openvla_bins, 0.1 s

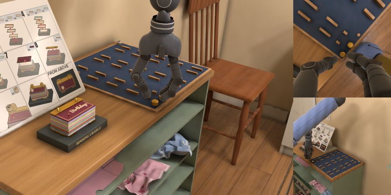R 25 -15 1094, -8 89 46, 100 4 8, 24, tips 0 -24 176, 15 23 178, -15 22 178. Camera 1346, 7 -88 -46

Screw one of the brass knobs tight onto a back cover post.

127 130 129 128 128 128 41 128 128 128 128 128 128 128 128 128
